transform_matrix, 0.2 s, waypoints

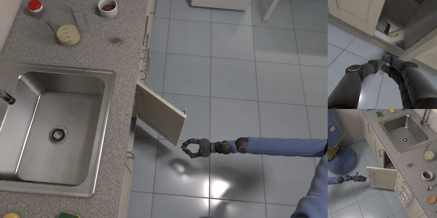R 621 -310 354, 61 53 -59, 78 -51 36, 0, tips 0 -9 177, 15 7 178, -15 7 178. Camera 460 68 1859, 27 -27 -92, -65 -76 3
matrix: 0.114 0.784 0.610 0.621 0.683 -0.508 0.526 -0.310 0.722 0.356 -0.593 0.354; gripper: 0.000; thumb: 0.000 -0.009 0.177; index: 0.015 0.007 0.178; middle: -0.015 0.007 0.178

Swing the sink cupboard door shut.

matrix: 0.053 0.840 0.541 0.635 0.687 -0.424 0.590 -0.361 0.725 0.340 -0.599 0.367; thumb: 0.000 0.002 0.171; index: 0.015 -0.003 0.173; middle: -0.015 -0.002 0.174
